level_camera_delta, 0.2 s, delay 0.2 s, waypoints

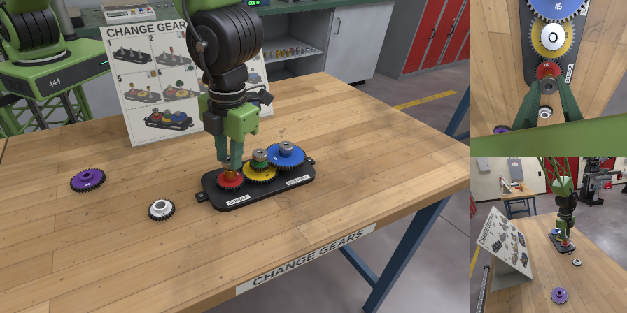R -17 359 440, 0 100 0, 69 0 -72, 30. Base. Camera 1279, -1 61 79, 100 2 0

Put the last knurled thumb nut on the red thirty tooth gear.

R500502500500543500470 B500500500
